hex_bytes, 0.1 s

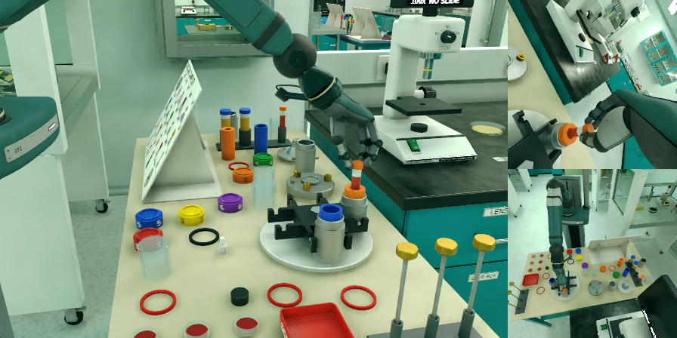R 198 318 798, 14 96 -23, 92 -4 39, 15, tips 15 32 124, 21 61 125, 4 61 125. Base. Camera 485, 0 39 92, 100 0 0

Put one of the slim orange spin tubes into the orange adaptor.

8157FB847800800800FE7800800800800800800800800800800800800
